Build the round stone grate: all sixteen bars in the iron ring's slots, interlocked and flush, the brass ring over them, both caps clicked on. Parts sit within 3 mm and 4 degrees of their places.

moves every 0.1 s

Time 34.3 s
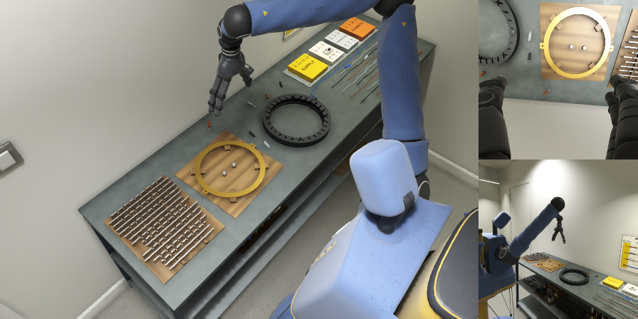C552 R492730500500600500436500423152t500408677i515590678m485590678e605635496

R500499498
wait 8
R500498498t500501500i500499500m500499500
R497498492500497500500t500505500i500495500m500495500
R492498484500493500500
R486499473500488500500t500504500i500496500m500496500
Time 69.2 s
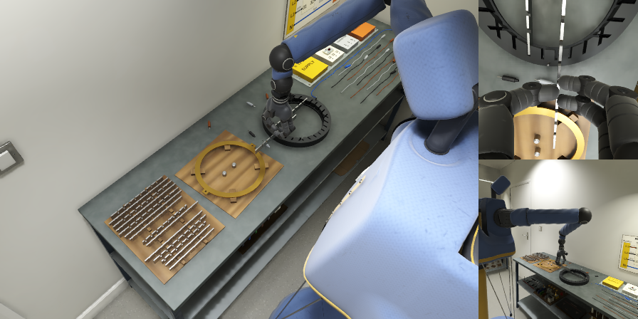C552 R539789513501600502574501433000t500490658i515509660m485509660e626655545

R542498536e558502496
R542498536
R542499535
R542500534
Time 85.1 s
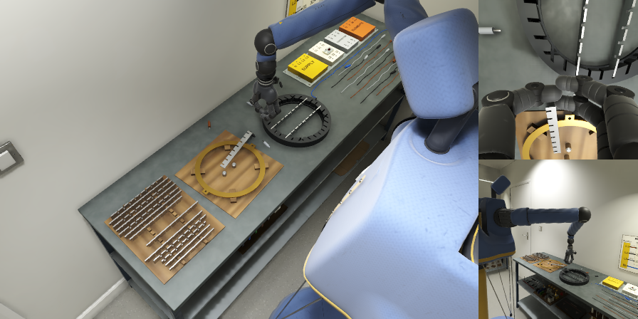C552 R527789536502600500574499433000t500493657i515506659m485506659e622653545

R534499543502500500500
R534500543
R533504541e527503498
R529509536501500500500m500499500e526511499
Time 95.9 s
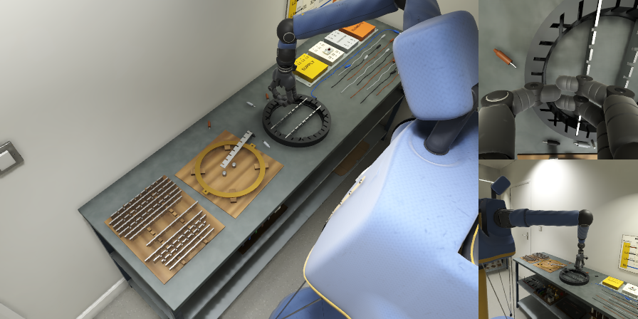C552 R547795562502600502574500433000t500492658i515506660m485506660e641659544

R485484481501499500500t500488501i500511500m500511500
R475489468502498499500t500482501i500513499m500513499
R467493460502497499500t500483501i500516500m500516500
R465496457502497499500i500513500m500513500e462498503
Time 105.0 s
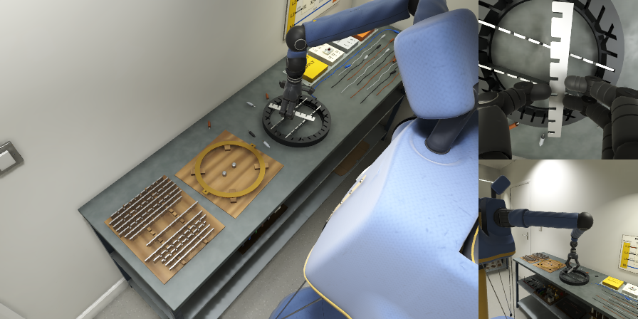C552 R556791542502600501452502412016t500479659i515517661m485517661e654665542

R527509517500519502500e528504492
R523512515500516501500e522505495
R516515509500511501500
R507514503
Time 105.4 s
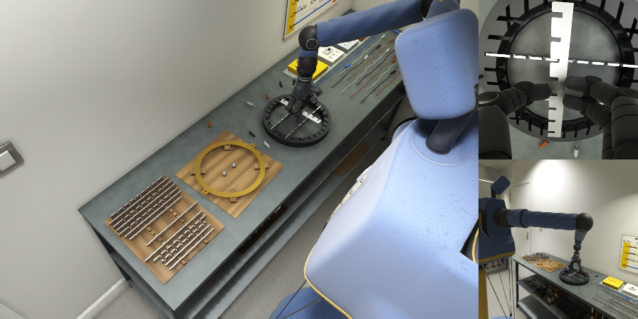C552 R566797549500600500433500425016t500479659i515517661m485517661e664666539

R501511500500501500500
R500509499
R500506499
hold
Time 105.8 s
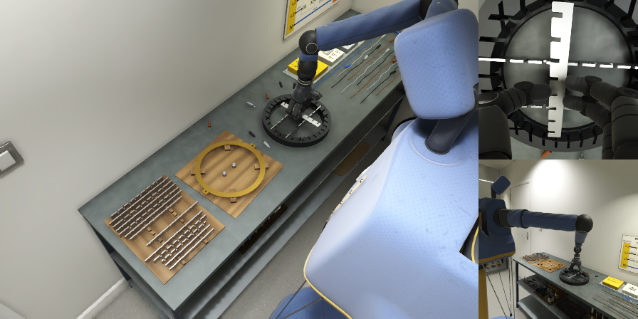C552 R566802549501600499433500426016t500479659i515517661m485517661e663668540

R500499498
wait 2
R500498499
hold
R500499499
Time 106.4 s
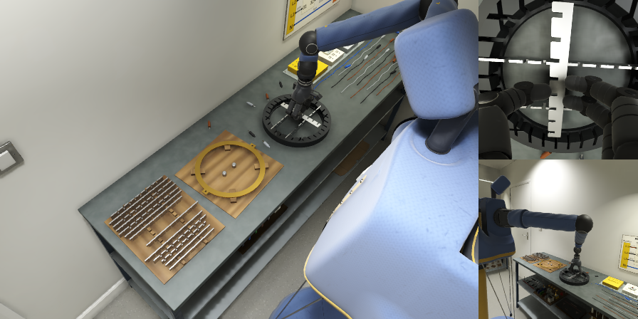C552 R566802549500600500433500426016t500479659i515517661m485517661e663668540

R500501498
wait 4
Rt500504498i500496498m500497499
Rt500500501i500499500m500499500
Rt500498500i500502500m500502500
Rt500497500i500503500m500503500
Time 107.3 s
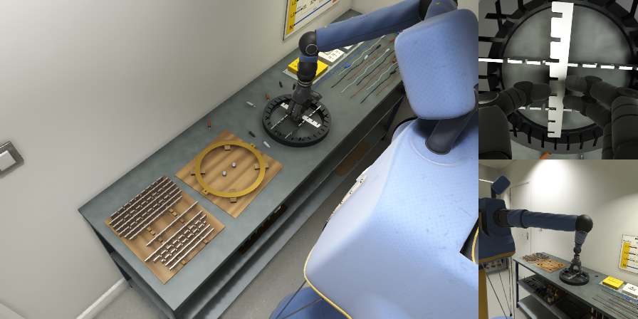C552 R566803549500600500433500426017t500478660i515518661m485518661e663669540

Rt500495500i500505500m500505500
Rt500493500i500508500m500509500
R500498499t500495499
Rt500498499m500505500
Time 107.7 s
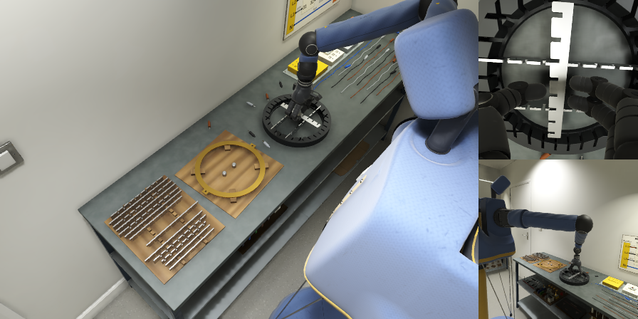C552 R566803549500600500433500426032t500472659i515525661m485526661e663669540

hold
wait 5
R500496499
R500491499
R500487499
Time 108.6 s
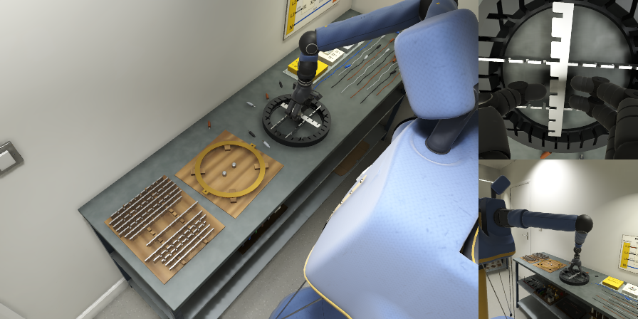C552 R566802549500600500433500426032t500472659i515526661m485527661e663668540

R500485498
R501487498
hold
hold
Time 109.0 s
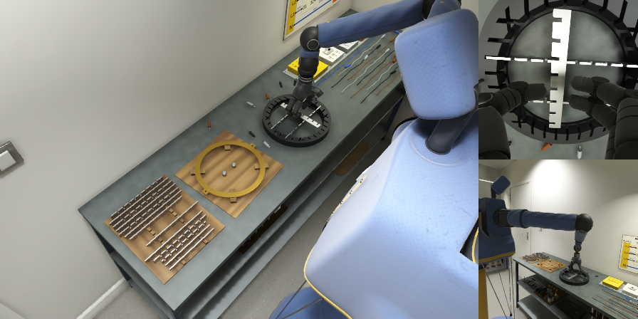C552 R566797549500600500433500426032t500472659i515526661m485527661e665667539

R500499499
hold
R500503499
R500512498500500501500
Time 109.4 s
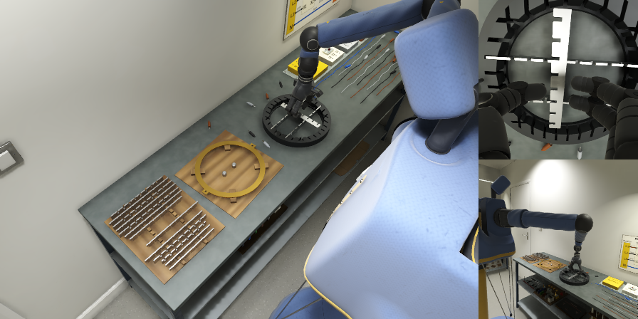C552 R566798549500600500433500426032t500472659i515526661m485527661e664667539

R500518498
R501517498e497504501
R500513498
R499510499
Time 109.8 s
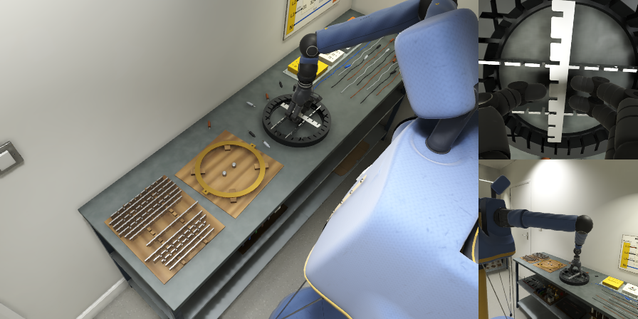C552 R566805549500600499433499426032t500472659i515526661m485527661e663669540

R500509498
R501507499
R501504499
hold
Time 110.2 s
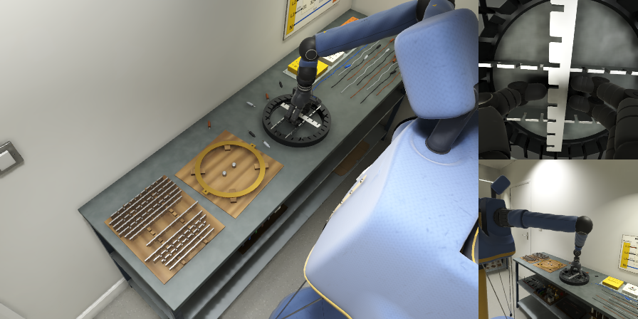C552 R566809549500600499433499426032t500472659i515526661m485527661e662671540

R500499498
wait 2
R500498499
hold
R500497499
hold
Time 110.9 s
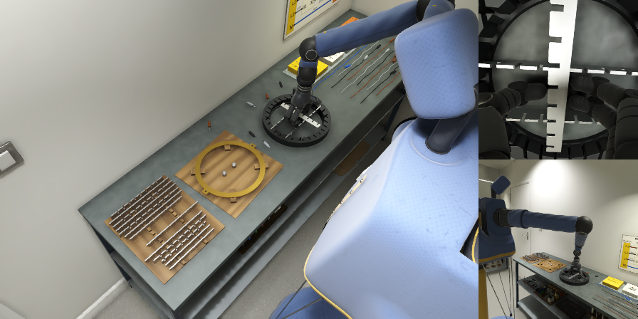C552 R566809549499600500433499426032t500472659i515526661m485527661e662671540

hold
hold
R499499497t500506500i500494500m500494500
R497499496
R495498493t500502500i500498500m500498500
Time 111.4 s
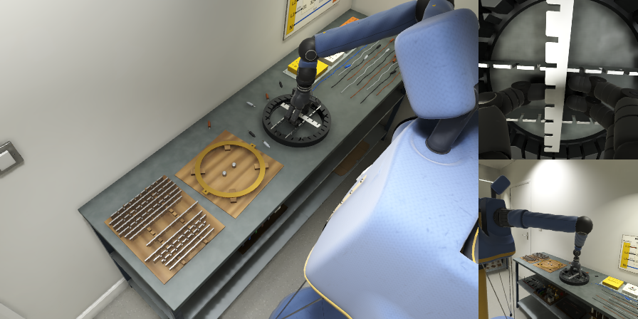C552 R566809548499600500433499426025t500476659i515523661m485523661e661671540

R494497492t500502499i500499499m500499499
R496495495t500501500i500499500m500498500
R499493498t500500499i500497499m500497499
R501492500t500503498i500495498m500495498
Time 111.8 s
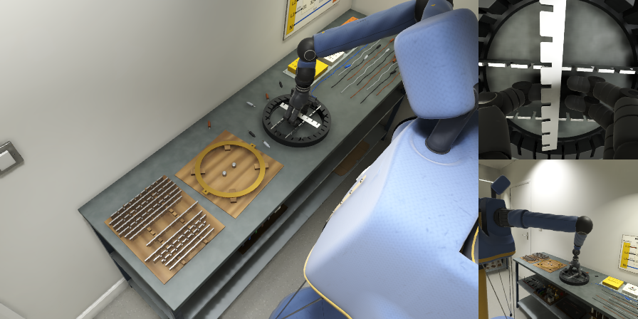C552 R564808547499600500433499426021t500477658i515521660m485521660e660671540

R501492500t500506497i500494497m500494497
R500492499t500501500i500501500m500501500
R500492498t500499501m500502501
R499492498t500497502
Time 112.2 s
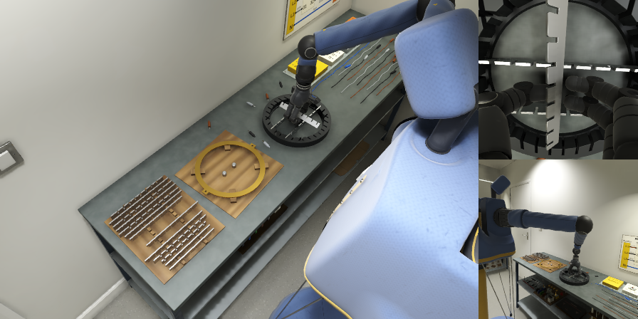C552 R564805547499600500433499426018t500479658i515520659m485520659e661670540

R499492497t500498502
R499493497
R499494497
hold
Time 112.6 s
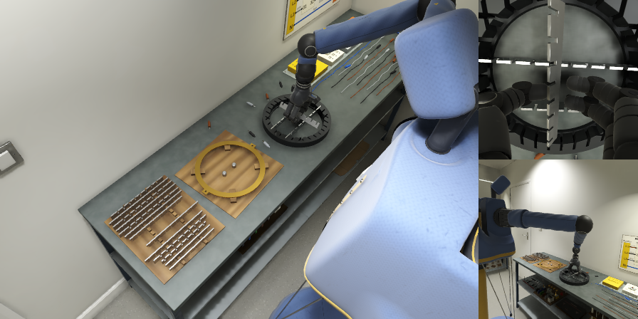C552 R564803546499600500433499426021t500477660i515521659m485520660e662669540

hold
Rt500501499
hold
Rt500506499i500497501m500496501
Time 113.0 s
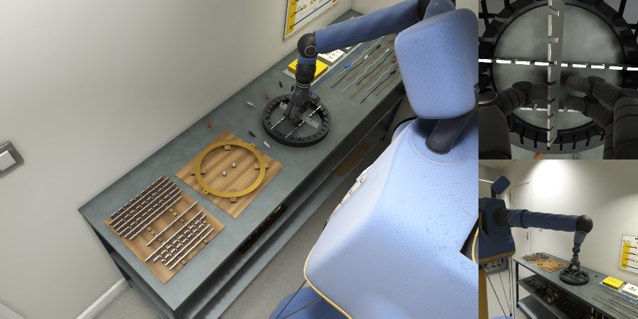C552 R564803546499600499433499426020t500477659i515521660m485520660e662669540

R501497499i500496500
R501496499i500495500m500495500
R501496499t500504500i500495500m500496500
R500496499t500499499i500499500m500499499
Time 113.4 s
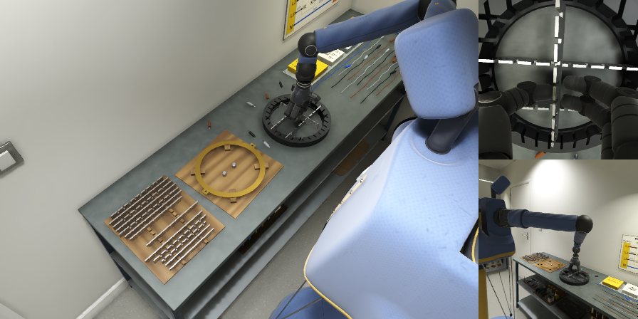C552 R564802546499600500433499426009t500483659i515515660m485515660e662669540

R500496499t500502498i500498499m500497499
Rt500502500i500498500m500499500
R500497499t500502499i500498499m500498499
R499497498t500504499i500496499m500497499
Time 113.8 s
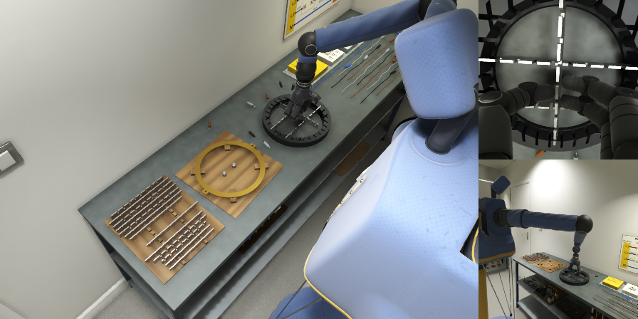C552 R564801546499600500433499426006t500485658i515514659m485513659e662669540

Rt500499500i500501500m500500501
R499498498t500501500i500499500m500499500
R500498498t500499501i500501501m500501501
R500498498t500500501
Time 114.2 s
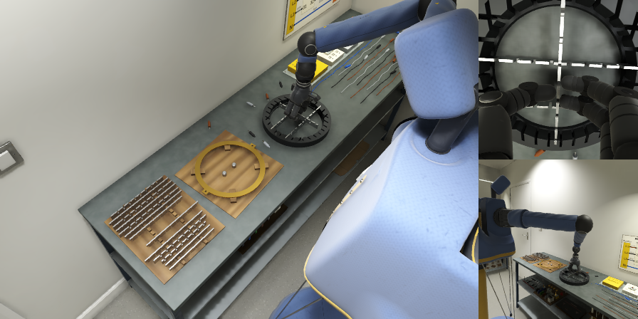C552 R564801546499600500433499426005t500485658i515513659m485513660e662669540

hold
hold
hold
R500496499
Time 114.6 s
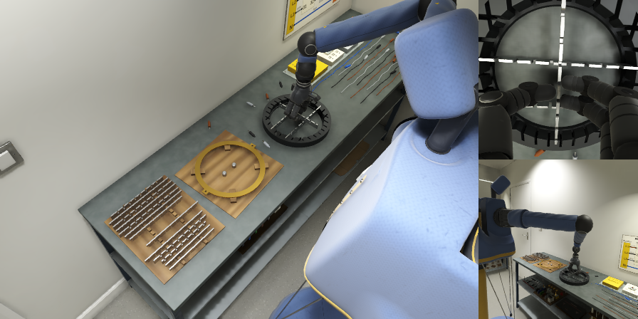C552 R564801546499600500433499426005t500485658i515513660m485513660e662669540

R500494499
R500493498e501496500
R500494498
R500494498
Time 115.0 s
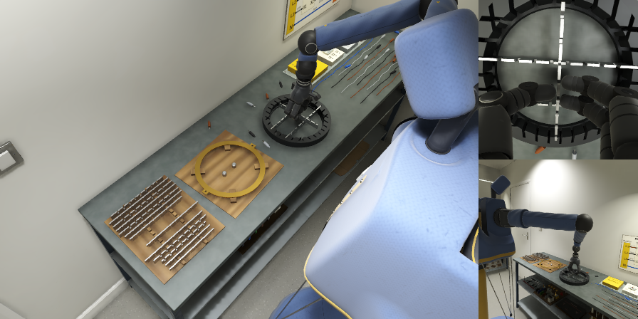C552 R564799546499600500433499426005t500485658i515513660m485513660e662667540

R500493499
hold
hold
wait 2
Rt500504500i500496500m500496500
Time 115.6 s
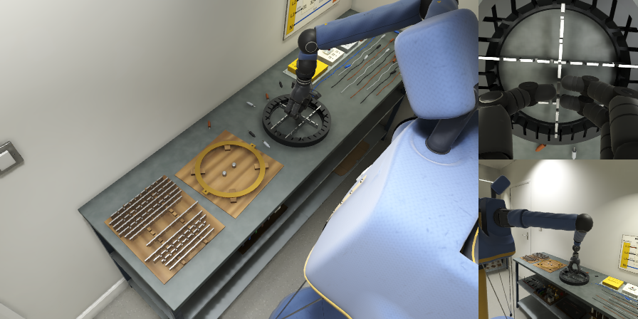C552 R564798546499600500433499426005t500485658i515513660m485513660e663667540

Rt500505500i500495500m500495500
Rm500495500
Rt500504500i500496500m500496500
Rt500501499i500499499m500498499
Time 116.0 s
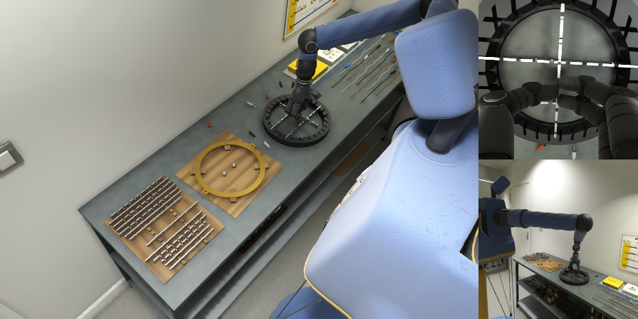C552 R564798546499600500433499426000t500489659i515509660m485509661e663667540

Rt500503497i500498498m500496497
Rt500506495i500495497m500495496
hold
Rt500507496m500495497
hold
R500498499501500500500
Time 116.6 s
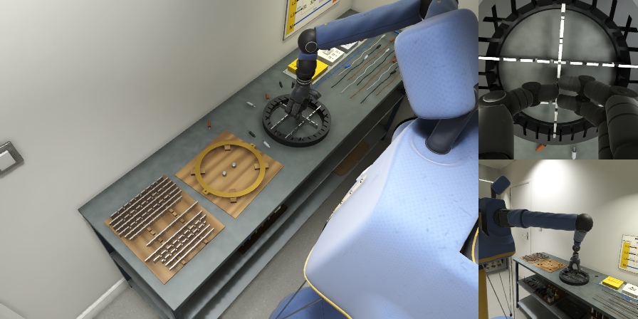C552 R564798546499600499433499426000t500489658i515509660m485509660e663667540

R500496499
R500494498
R500492498
R500492499
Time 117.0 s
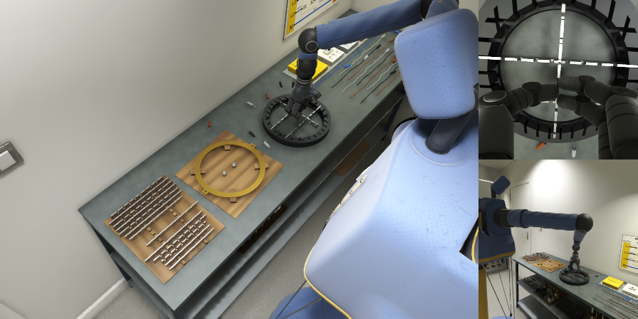C552 R564797546499600500433500426000t500489659i515509660m485509660e663667540

R500494499
hold
hold
hold
R500491499
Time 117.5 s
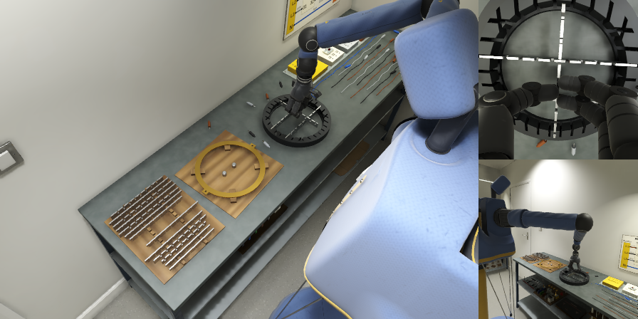C552 R564796546500600500433500426000t500489659i515509660m485509660e663666540

R500483499
R500479499500499500500
R499481499500497500500
R496486501500492500500
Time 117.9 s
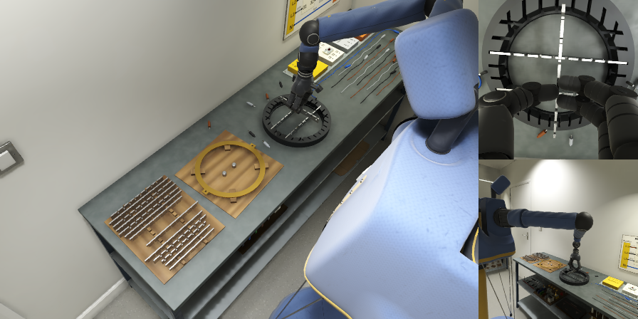C552 R563788546499600500435500424000t500489659i515509660m485509660e665665539

R495491503500487499500
R493495505500483499500e490496503
R492496505500481500500e491494503
R492496505500481500500
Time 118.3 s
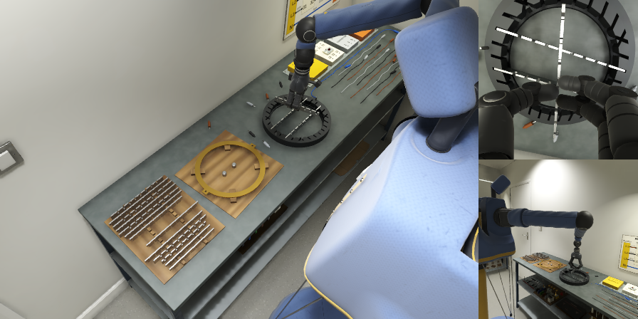C552 R560787549500600500456500410000t500489659i515509660m485509660e662663540

R493496505501481500500
R493497505501481500500
R492496506501480500500
R492497506500480499500
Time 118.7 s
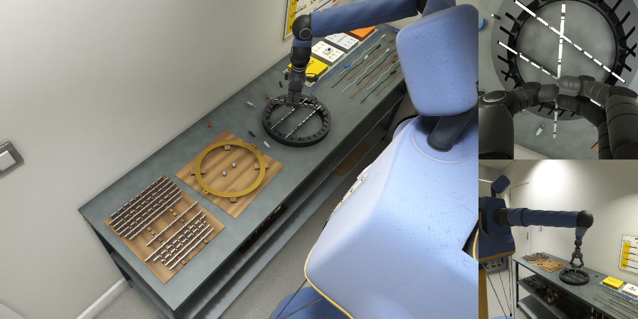C552 R557786552500600501483501401000t500489659i515509660m485509660e659662541

R492498505500481499500
R493498505501481500500
R493498505501481500500e491496501
R493499505500480500500
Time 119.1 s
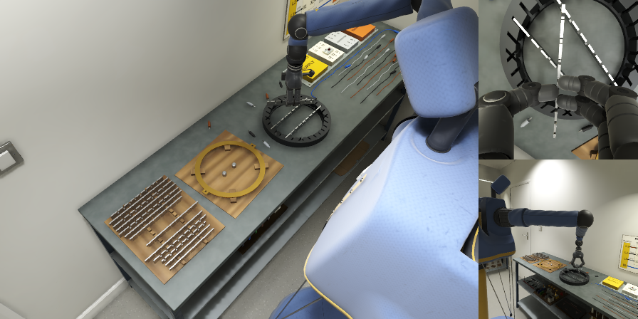C552 R554787554501600501511501401000t500489659i515509660m485509660e654661542

R492499506500480500500
R493499505500481500500
R493501505501481499500
R492501505501481499500
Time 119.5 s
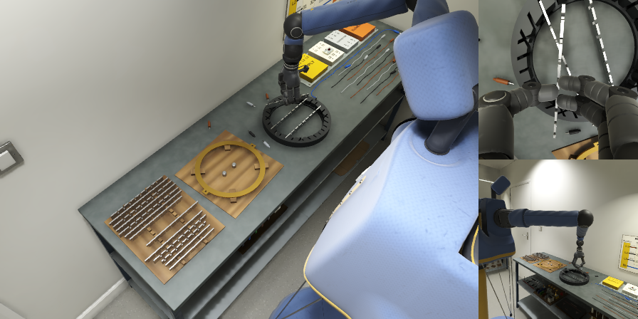C552 R551787557501600501535500406000t500489659i515509660m485509660e650660543

R492502505501480500500
R493503506500480500500e490498502
R493504505500481500500
R492506505501482500500
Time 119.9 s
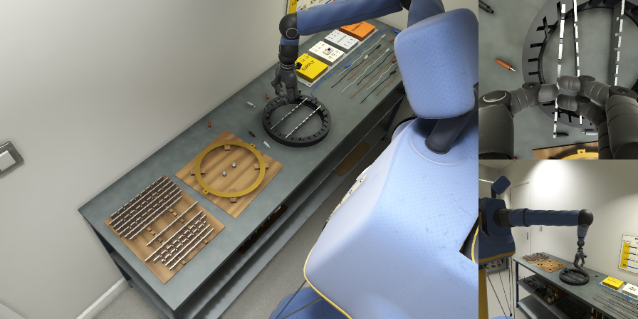C552 R548790560501600501563500422000t500489659i515509660m485509660e645659544

R494509504501484500500
R496511503501488500500
R498512501500494500500
R499508499500498500500
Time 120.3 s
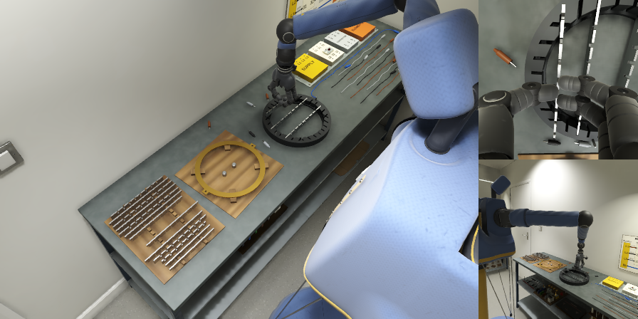C552 R546795562502600502573500432000t500489659i515509660m485509660e642661544

R500502498
Rt500507495m500495498
hold
hold
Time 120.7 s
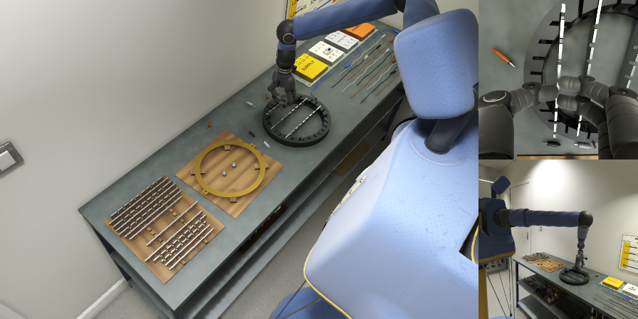C552 R546796561501600502574500432000t500489659i515509660m485509660e642662544

hold
R499499499501499500500
R499501498
R499503498501499500500
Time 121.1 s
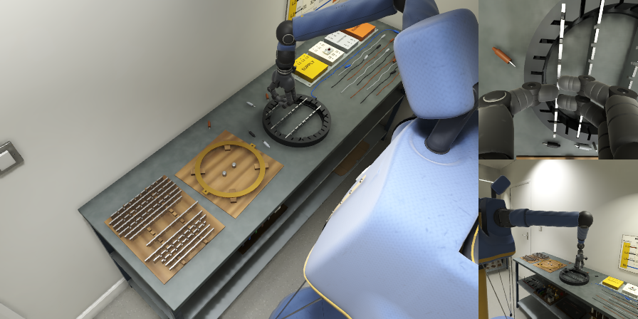C552 R546797561501600503574501433000t500489659i515509660m485509660e641662544

R500503498
R500502498
R500500498
R500500498
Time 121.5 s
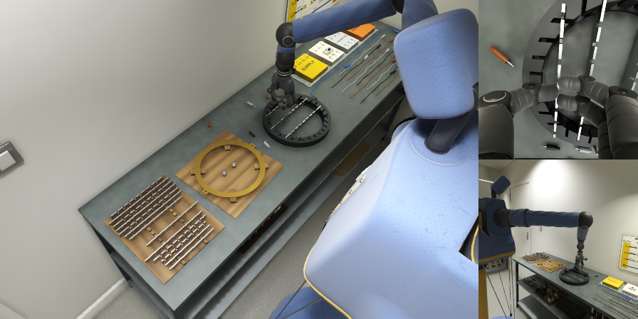C552 R546798561501600503574501433000t500489659i515509660m485509660e641663544

R500501499499500501500
hold
R501499499499500501500
hold
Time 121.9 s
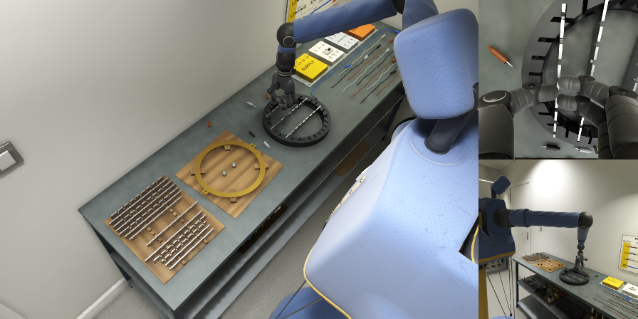C552 R546799561500600502574501433000t500489659i515509660m485509660e641663544

hold
hold
hold
R500502499
R500506499499501500500
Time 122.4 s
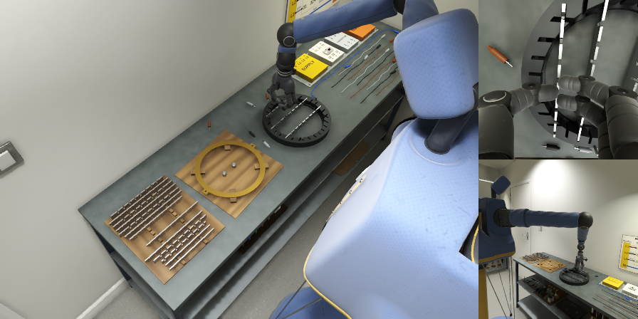C552 R546799561500600502574501433000t500489659i515509660m485509660e641663544

R500508499e495504501
R500507499e495501501
R500504499e497501501
R500501499e500504501
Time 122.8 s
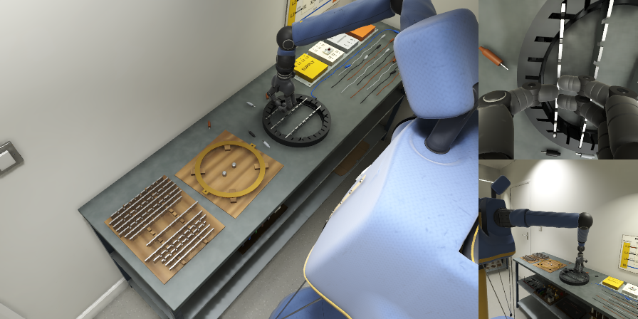C552 R546803561500600500574500433000t500489659i515509660m485509660e640664545

R500499499e501504501
Re500502501
hold
hold
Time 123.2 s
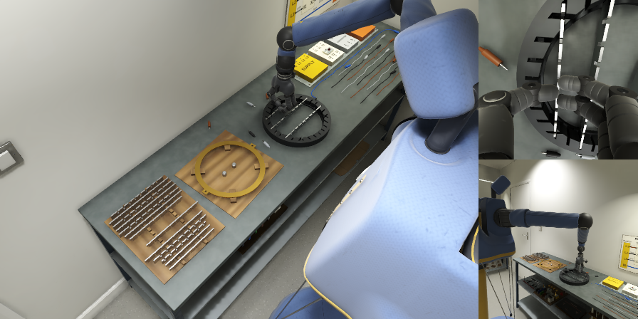C552 R546804561500600501574500433000t500489659i515509660m485509660e640665545

Rt500506496m500496498
Rt500502499i500498500m500499500
Rt500499500i500501500m500501500
Rt500497500i500502500m500502500
R500498498i500503500m500503500
R500499498m500503500
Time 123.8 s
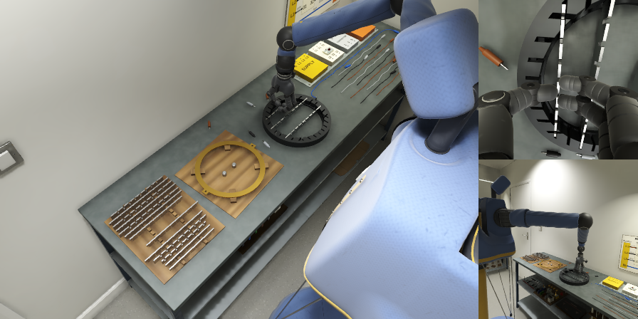C552 R546803561500600501574500433001t500487659i515510660m485510661e640664545

R500498498i500502500
R500490497
R497481494
R490476482
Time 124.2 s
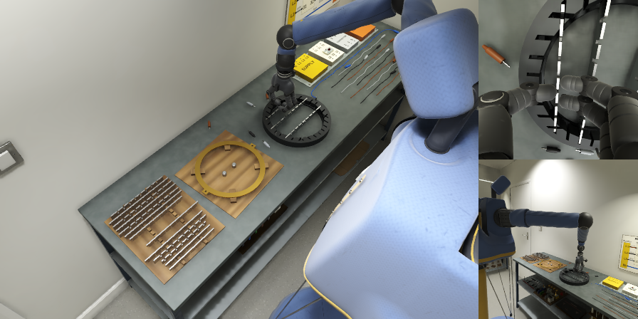C552 R545800560500600501574501433003t500486659i515512660m485512661e641663544

R482476467
R474482457e479494502
R472489453e472496502
R471496451e469499503
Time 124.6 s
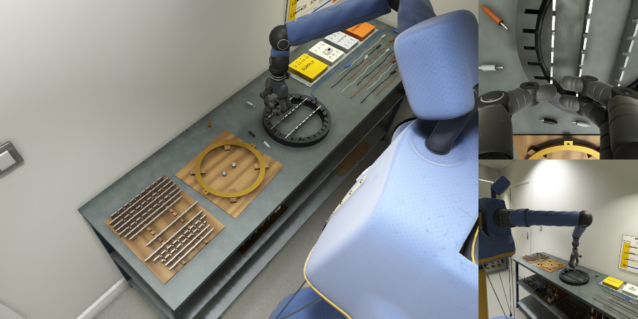C552 R536793545500600501574501433003t500486659i515512660m485512661e634660545

R471498451e467501502
R471497451
R472500450
R471497451
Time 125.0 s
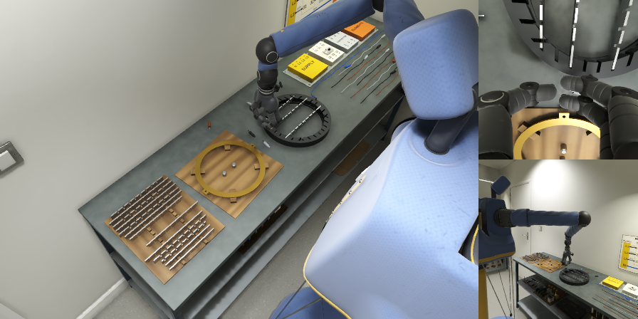C552 R524793525500600501574501433003t500486659i515512660m485512661e619661545

R471499451e460502498
R472499451
R471498450
R471499451
